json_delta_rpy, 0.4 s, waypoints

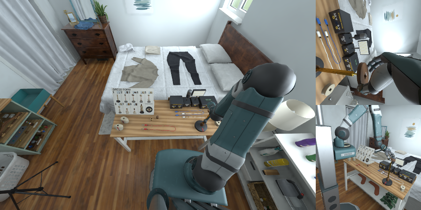R 513 -201 320, 22 -59 -78, 96 28 6, 53, tips 16 12 124, 22 82 125, 4 78 125. Base. Head 7 55. Camera 12 182 1019, 58 7 -81, 12 -99 0

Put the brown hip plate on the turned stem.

{"arm": {"position": {"x": 0.3, "y": 1.0, "z": -149.3}, "rotation": {"roll": -0.7, "pitch": 0.8, "yaw": 0.7}, "grip": 0.40, "thumb": {"thumb_x": 0.0, "thumb_y": 5.7, "thumb_z": 0.1}, "index": {"index_x": -0.3, "index_y": -5.4, "index_z": -0.4}}, "base": {"forward": -0.1, "left": 0.0, "turn_left": 0.0}}
